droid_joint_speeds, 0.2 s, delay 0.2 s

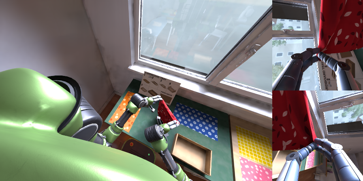R joints -58 -19 132 -39 -111 86, 365 -137 367, 74 -63 -24, 14 -21 97, 0, tips 0 -9 145, 12 -1 146, -12 1 146. L joints -16 -14 128 12 -80 -25, 500 19 366, 73 -63 -25, -14 21 -97, 0, tips 0 9 143, 12 -3 146, -12 -1 145. Torso joints 775. Base. Camera 95 32 1010, 50 25 -83, 45 -89 0

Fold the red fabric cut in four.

[-0.23, 0.03, -0.14, 0.30, -0.03, 0.42, 1.00, 0.000, 0.000, 0.000, 0.000, 0.000, 0.000, 0.000, 0.000, 0.000, 0.09, -0.19, 0.05, -0.10, -0.12, -0.08, 1.00, 0.000, 0.000, 0.000, 0.000, 0.000, 0.000, 0.000, 0.000, 0.000, 0.000, 0.000, 0.000, 0.00]
